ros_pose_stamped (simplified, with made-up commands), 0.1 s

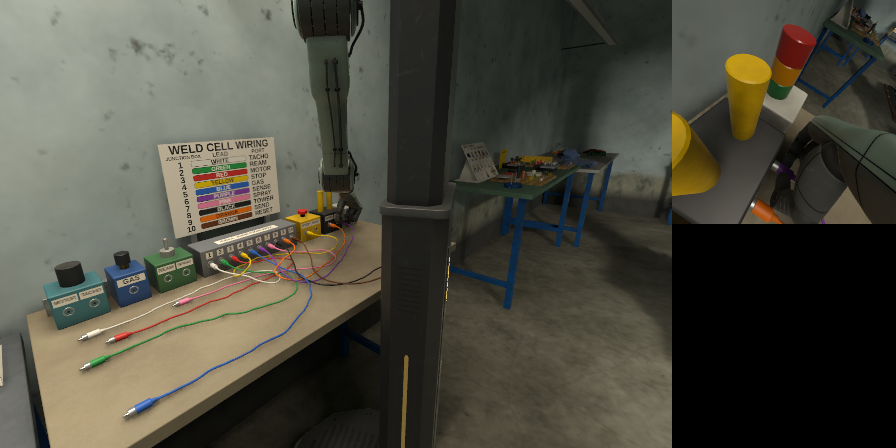R 279 -582 31, 23 23 -94, -35 -89 -30, 2, tips 23 41 128, 24 69 130, 8 54 76, -13 52 67. Base. Camera -198 664 458, 36 -88 -30, -93 -37 -3
pose: {position: {x: 0.2792, y: -0.5817, z: 0.0308}, orientation: {x: -0.967, y: 0.192, z: -0.093, w: 0.138}}
gripper: {position: 0.0016}
thumb: {thumb_x: 0.0230, thumb_y: 0.0408, thumb_z: 0.1280}
index: {index_x: 0.0244, index_y: 0.0689, index_z: 0.1302}
middle: {middle_x: 0.0081, middle_y: 0.0542, middle_z: 0.0757}
ring: {ring_x: -0.0134, ring_y: 0.0521, ring_z: 0.0666}
base: {forward: 0.0000, left: 0.0000, turn_left: 0.000}

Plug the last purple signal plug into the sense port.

pose: {position: {x: 0.2833, y: -0.5822, z: 0.0311}, orientation: {x: -0.962, y: 0.221, z: -0.086, w: 0.136}}
gripper: {position: 0.0000}
thumb: {thumb_x: 0.0256, thumb_y: 0.0528, thumb_z: 0.1221}
index: {index_x: 0.0269, index_y: 0.0573, index_z: 0.1237}
middle: {middle_x: 0.0081, middle_y: 0.0540, middle_z: 0.0749}
ring: {ring_x: -0.0134, ring_y: 0.0521, ring_z: 0.0676}
base: {forward: 0.0001, left: 0.0000, turn_left: 0.000}
